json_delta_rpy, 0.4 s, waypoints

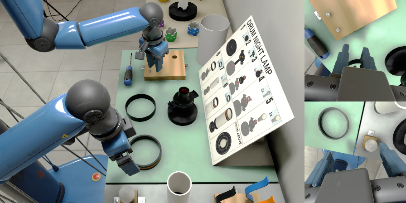R 383 -49 1003, 15 9 -98, 48 -87 0, 94. L 400 362 906, 1 8 -100, 84 -54 -3, 26. Base. Camera 509 -318 1554, -12 61 -78, 99 13 -5

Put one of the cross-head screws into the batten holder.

{"right": {"position": {"x": 0.2, "y": -0.2, "z": -0.1}}, "left": {"position": {"x": -31.8, "y": 36.5, "z": -42.4}, "rotation": {"roll": 0.7, "pitch": -2.6, "yaw": 24.9}}}
